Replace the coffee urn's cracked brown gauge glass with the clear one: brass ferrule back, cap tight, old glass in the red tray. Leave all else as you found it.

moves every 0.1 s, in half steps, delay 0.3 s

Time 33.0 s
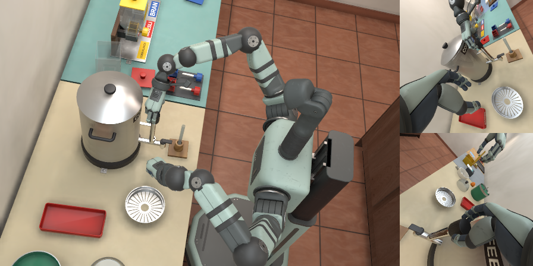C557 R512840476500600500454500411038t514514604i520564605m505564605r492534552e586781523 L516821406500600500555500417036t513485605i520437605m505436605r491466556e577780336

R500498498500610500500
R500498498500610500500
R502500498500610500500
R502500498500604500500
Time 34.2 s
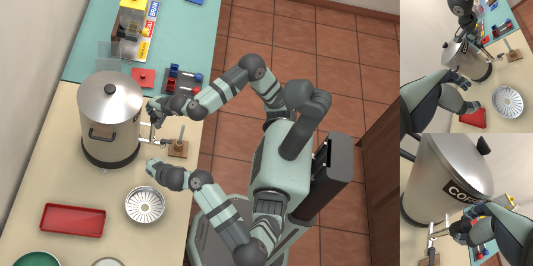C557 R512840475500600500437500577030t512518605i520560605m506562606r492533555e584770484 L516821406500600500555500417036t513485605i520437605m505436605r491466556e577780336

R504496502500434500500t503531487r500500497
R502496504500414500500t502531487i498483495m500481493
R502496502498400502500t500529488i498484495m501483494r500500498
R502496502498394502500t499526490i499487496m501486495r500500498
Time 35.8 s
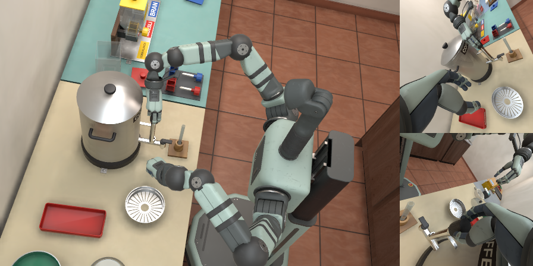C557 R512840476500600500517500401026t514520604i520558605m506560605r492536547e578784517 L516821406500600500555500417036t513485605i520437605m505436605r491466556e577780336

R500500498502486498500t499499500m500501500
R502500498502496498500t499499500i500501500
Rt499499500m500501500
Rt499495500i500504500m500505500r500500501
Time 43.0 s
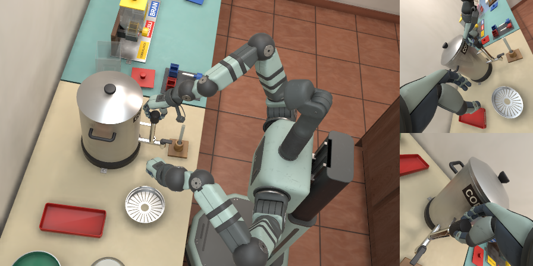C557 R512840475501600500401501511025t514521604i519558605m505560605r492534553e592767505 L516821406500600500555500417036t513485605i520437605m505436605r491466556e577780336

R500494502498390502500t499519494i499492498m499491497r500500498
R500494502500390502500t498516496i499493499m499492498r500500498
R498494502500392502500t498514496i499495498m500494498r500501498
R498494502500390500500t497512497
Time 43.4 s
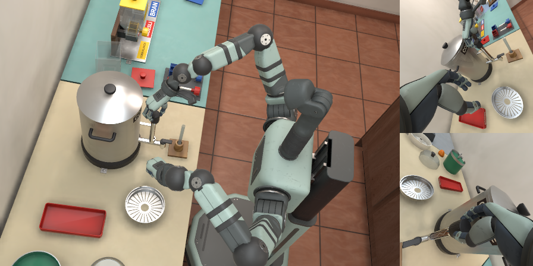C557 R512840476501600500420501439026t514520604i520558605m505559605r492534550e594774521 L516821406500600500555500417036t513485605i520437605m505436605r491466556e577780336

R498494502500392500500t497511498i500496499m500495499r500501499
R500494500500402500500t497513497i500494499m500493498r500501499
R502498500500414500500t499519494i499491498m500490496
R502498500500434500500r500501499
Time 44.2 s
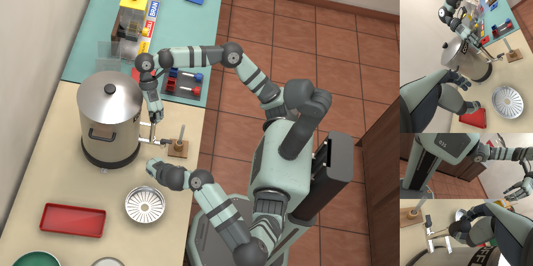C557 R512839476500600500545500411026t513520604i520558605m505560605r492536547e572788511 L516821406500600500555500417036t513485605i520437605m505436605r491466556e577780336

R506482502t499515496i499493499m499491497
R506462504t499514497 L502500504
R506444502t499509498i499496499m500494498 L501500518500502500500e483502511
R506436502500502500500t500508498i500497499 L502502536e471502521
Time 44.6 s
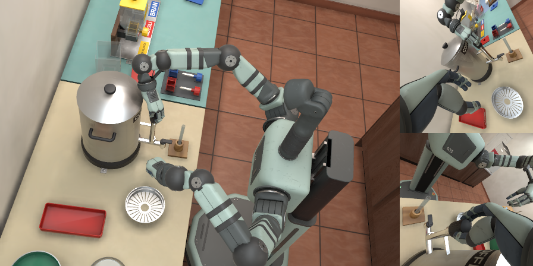C557 R512838476500600500551500414026t513520605i520558605m506560606r492536547e570790509 L516821406500600500555500417036t513485605i520437605m505436605r491466556e577780336

R507438514500510500500t501508498i500498499m500495498 L499504560500504500500e464494536
R511450529500520500500m500494498r500500501 L498506580500506500500
R514470541500528500500t501511498i499496500m500493498 L497508594500508500500
R518490545500532500500t501515497i499494499m500491497 L499506602500508500500
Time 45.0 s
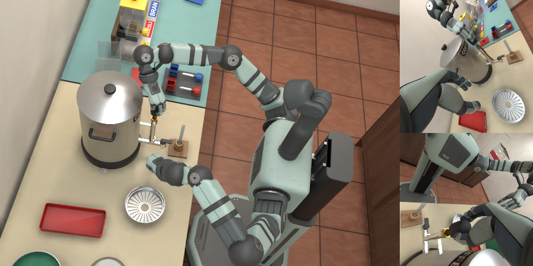C557 R512826477500600500550500413027t511519605i520557605m505560606r492536547e571788508 L516822411500600500554500416036t513485605i520437605m505436605r491466556e574780338

R518498547500536500500t502516496 L497508604500508500500
R518500547500536500500t502515496m499491497r500500499 L497508602500508502500
R516500547500536500500t502513497i499495499m499492497 L497508600502508502500
R516498545500536500500 L497508598502506500500
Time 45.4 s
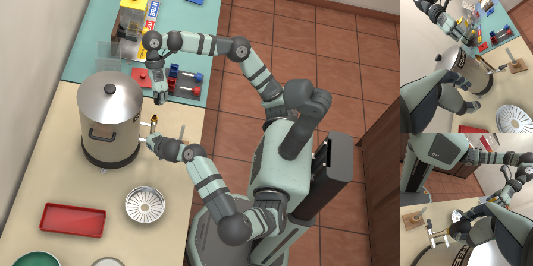C557 R515821485500600500530500405026t512519605i520557605m506560605r492536548e577783514 L515823432501600500549500413036t513485605i520437605m505436605r491466556e567776351

R516498543500536500500t501512498i499496499 L497508598500506500500
R516498545500536500500m500493498 L497508598500508500500
R518498545500534500500 L497516588502508500500
R516498545500534500500t500511497 L498524570502506502500
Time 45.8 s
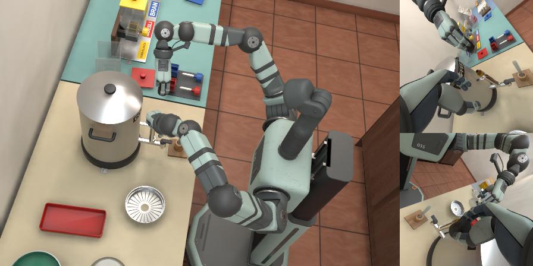C557 R518821496500600500502500400026t513520605i520558605m505559605r492536547e587779522 L513825454501600500545500410036t513485605i520437605m505436605r491466556e560774369

R516498543502536500500i500496499m500494498 L498530540
R516498541502536500500t500509498 L499530514
R516498541502536500500t500511498e533500522 L502518498
R516498543500536500500t500513497i499495499m500492498e531502522 L502506496
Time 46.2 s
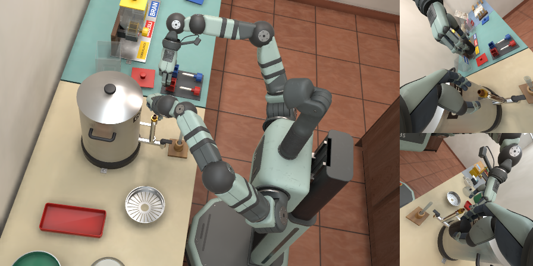C557 R521821506500600499475499403027t513519605i520558605m505559605r492536547e597777527 L512830473500600500540500408036t513485605i520437605m505436605r491466556e557776387

R516498545500534500500t500515497
R516498543500534500500
R514498539502534500500t501514497m500492497
R512498535502530500500t501512497
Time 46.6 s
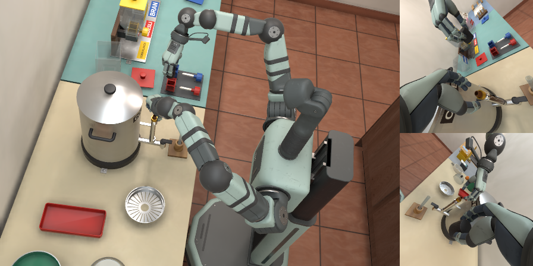C557 R524821516500600500450500413027t513519605i520557605m505559605r492536547e606776532 L512833473500600500540500408036t513485605i520437605m505436605r491466556e555778388

R511498527500522500500t500511498i500496499m500493498
R507498516500514500500t500510498
R504498506502508500500m500494498
R502498500t500510498i499497499
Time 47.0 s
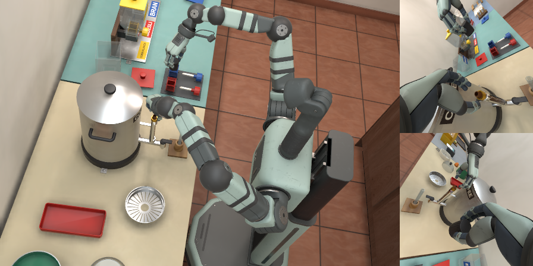C557 R526821525500600500431500428026t513519605i520558605m505559605r492536547e613775534 L512833473500600500540500408036t513485605i520437605m505436605r491466556e555778388

R502498496500500500500
hold
hold
Rt501512497i500496499m500493497
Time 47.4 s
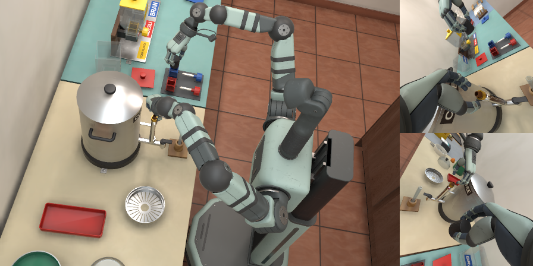C557 R527821527500600500427500431027t513519605i520558605m505559605r492536547e615775535 L512833473500600500540500408036t513485605i520437605m505436605r491466556e555778388

L502498494
R500498494m500493498
Rt501514497i499495499m500492498 L500500494
Rt501516496i499494499m500491497
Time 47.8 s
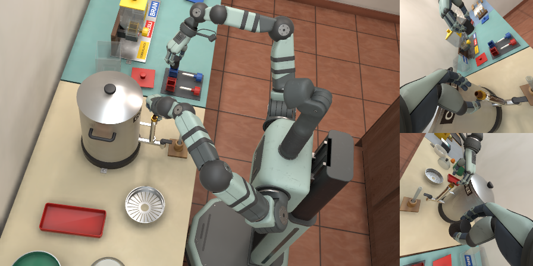C557 R527821527500600500427500431027t513519605i520558605m505559605r492536547e615775535 L512833473500600500540500408036t513485605i520437605m505436605r491466556e555778388

hold
hold
Rt501514497 L502510504
L499524510t500499500i500501500m500501500
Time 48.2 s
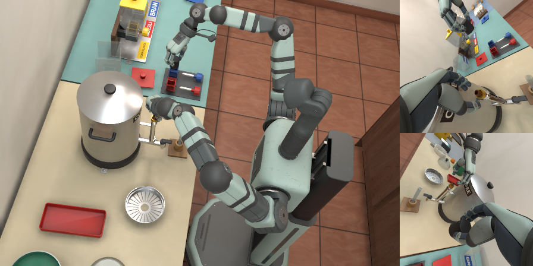C557 R527821526500600500428500431026t513520605i520557605m506559605r492536547e615775535 L512834473500600500540500408036t513485605i520437605m505436605r491466556e555778388

R502498498 L497536510
Rt500513497i499495499m499492498 L498542506t500498500i500502500m500502500
L500538500t500495500i500505500m500505500
Ri499496499 L502530496t500495500m500505500
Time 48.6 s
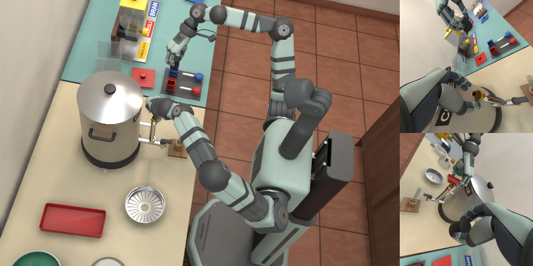C557 R527821526500600500427500431026t513519605i520557605m506559605r492536547e615775535 L511837475500600500540500408035t513485605i520437605m505437605r491466556e554779389

Rt501512497m500493498 L502516496t500495500i500505500m500505500
Lt500495500i500505500m500505500
Ri500496499 Lt500495500i500505500m500505500
Rt500512497 Lt500495500i500505500m500505500
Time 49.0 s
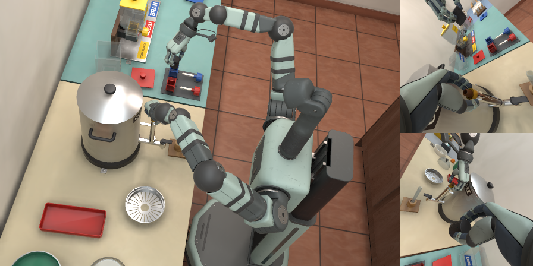C557 R527821526500600500427500431026t513519605i520557605m505559605r492536547e615775535 L511845475500600500540500408026t513480605i520442605m505442605r491466556e551782390

Rt500513497i500495499m500492497 Lt500498499i500502499m500501499
Lt500493498i500503499m500502499r500500499
Lt501488496i499504498m500504498r500500497
Ri499495499 Lt501487496i499505498m500505498
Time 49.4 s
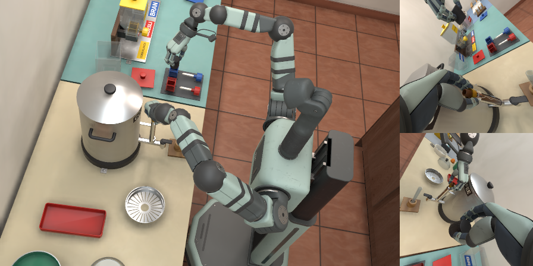C557 R527821527500600500427500431026t513519604i520558605m505559605r492536547e615775535 L511845475500600500540500408019t513477605i520446606m505446606r491466556e551782390

Lt501488497i499506499m500506498r500500498
Lt501489497i499507499r500500498
L502496498r500500498
L502480496r500500498
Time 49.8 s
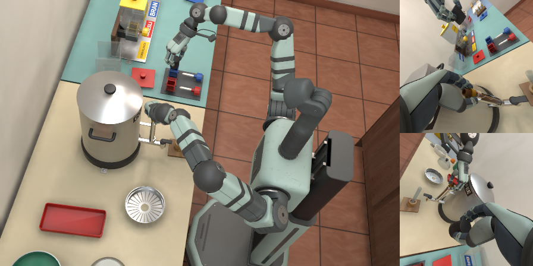C557 R527821526500600500427500431026t513519604i520557605m505559605r492536547e615775535 L511845475500600500540500408017t513476604i520446605m505446605r491466553e551782390

L502460496
L502442496t501492498i500504498m500504498r500499498
L502434492
L510438468500496500500r500499498
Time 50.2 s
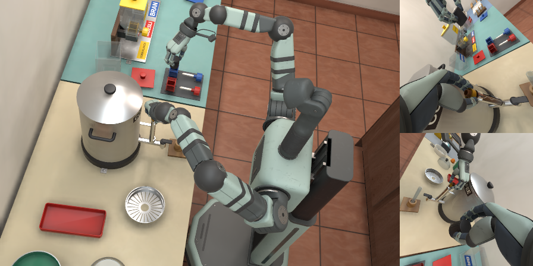C557 R527821527500600500427500431026t513519604i520557605m505559605r492536547e615775535 L511842475500600500540500408017t513476604i520446606m506446605r491466551e552782390

L517452439500490500500i499504499r500499498e517480447
L523476411500486498500
L523502399500484498500
L523536411500484500500
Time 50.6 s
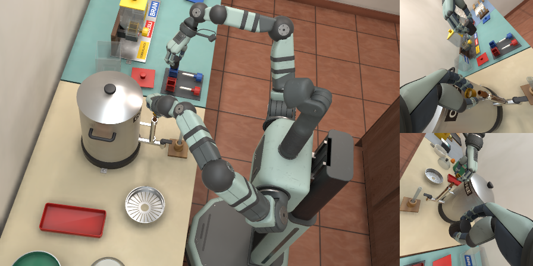C557 R527821527500600500427500431026t513519604i520557605m505559605r492536547e615775535 L512830471500600500542500409018t513476604i520446605m506446605r491465548e556776388

L520566431500484500500
L512590459500484500500
L505602480498486500500
L503606490498488500500
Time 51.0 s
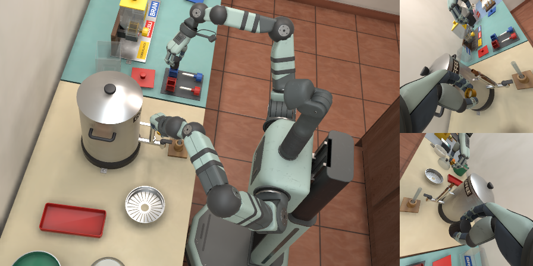C557 R527821526500600500428500431026t513519604i520557605m505559605r492536547e615775534 L517833452500600501553501415018t513476604i520446605m506446605r491464547e559775369

L504606492500488500500e459542510
L505606490502488500500
L503604490502488500500
L503606490500488500500
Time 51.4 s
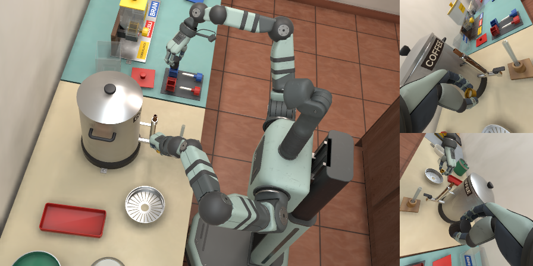C557 R527821527500600500427500431026t513519604i520557605m505559605r492536547e614775535 L518856447500600500561500421018t513476604i520446605m506446605r491464547e555780366

L505606490500488500500
L504598492500490500500
L502592494500492500500e467560520
L500576496e473556515
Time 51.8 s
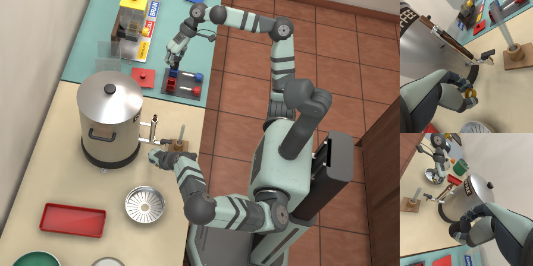C557 R527821526500600500427500431026t513519604i520557605m505559605r492536547e615775535 L518879446500600500568500427018t513476604i520446605m506446605r491464547e546791369

L502560496e480548509
L502542498
L500532498t501494499i500503499m499503499
L502516498t500498500i500501500m500501500
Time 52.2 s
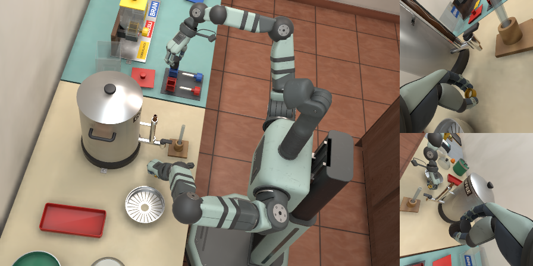C557 R527821526500600500427500431026t513519604i520557605m505559605r492536547e615775535 L519898445500600500571500430018t513476604i520446605m506446605r491464547e539803374

Lt500501500i500499500m500499500
L502504498
Li500499500m500499500
Lt500502500i500499500m500499500
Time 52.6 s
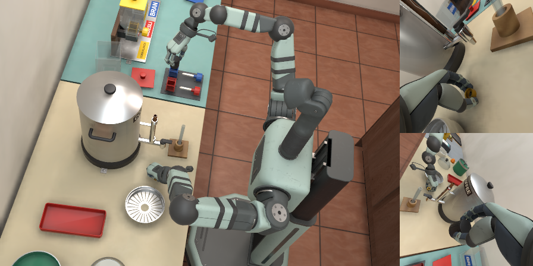C557 R527821526500600500427500431026t513519604i520557605m505559605r492536547e615775535 L519904445500600500571500430019t513476604i520445605m505445605r491464547e537808375

Lt500504500i500497500m500497500
Lt500508500i500492500m500493500r500501502
Lt500510500i499491500m500492500r500501504
Lt500510501i499491500m500493500r500501504
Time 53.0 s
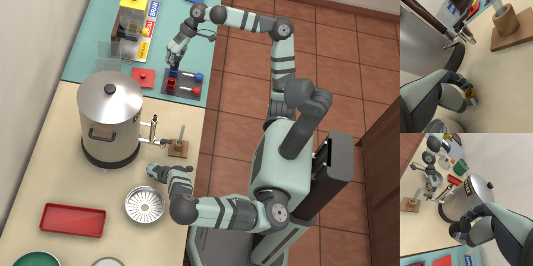C557 R527821526500600500427500431026t513519604i520557605m505559605r492536547e615775535 L518904445500600500571500430021t513477604i520444605m505444605r491464547e537808375

Lm500495500r500501505
Lt500506501r500501504
L502502496500500500500t500502500i501499500r500501503
Lt500494500i501503500m500503500r500500501
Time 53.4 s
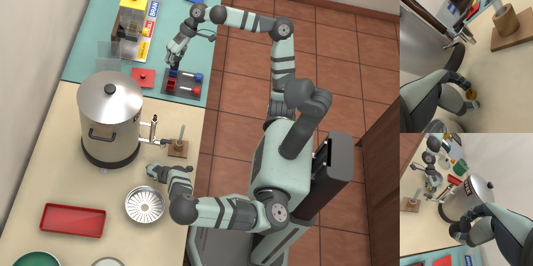C557 R527821526500600500427500431026t513519604i520557605m505559605r492536547e615775535 L518904445500600500571500430036t513484604i519435605m505436605r491465551e537808375

Lt501489499i500506500m500506500r500499498
Lt501487498m500506499r500500497
Li500505500m500505499r500500498
Rt499513497 L502500500t499507501i500499501m500498501r500500503
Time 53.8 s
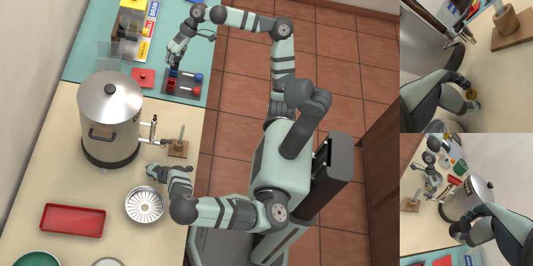C557 R527821526500600500427500431026t513519604i520557605m505559605r492536547e615775535 L519904445500600500572500430036t513484604i520435605m505435605r491466555e537808375

L502484498i500498500m500497501
L504462498t499505501i500501500m500500501
L502436498506498498500t500498500m500501500
L498424498510496495500t501492499i500504500m500503499r500500499
